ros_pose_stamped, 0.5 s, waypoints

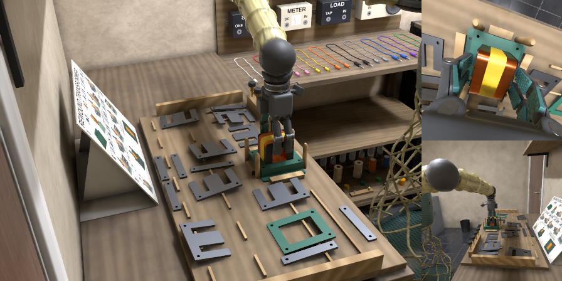R 698 -106 97, 0 0 -100, 24 97 0, 75. Camera 1353 738 728, -41 -76 -51, -86 50 -5
pose: {position: {x: 0.6982, y: -0.1056, z: 0.0971}, orientation: {x: -0.123, y: -0.992, z: -0.001, w: 0.001}}
gripper: {position: 0.0751}

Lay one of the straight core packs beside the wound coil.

pose: {position: {x: 0.6983, y: -0.1064, z: 0.1162}, orientation: {x: -0.124, y: -0.992, z: -0.001, w: 0.001}}
